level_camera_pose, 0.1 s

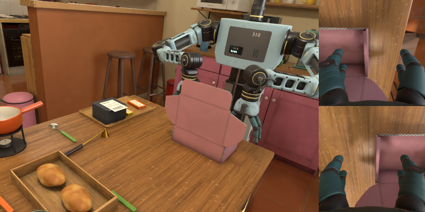R 151 405 929, 0 100 1, 79 0 -62, 112, tips 19 -66 131, 19 66 131, -19 66 131, -19 -66 131. L 352 405 768, 0 100 0, 78 0 -62, 112, tips 19 65 131, 19 -65 131, -19 -65 131, -19 65 131. Base. Camera 521, 4 39 92, 100 -10 0
R538601482500600501579500438112t500500500i500500500m500500500r500500500 L588601442500600500578500438112t500500500i500500500m500500500r500500500 B500500500

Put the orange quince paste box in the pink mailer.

R531601489500600501577500437112t500501500 L595599437500600500578500438105t500496500i500506500m500504500r500494500
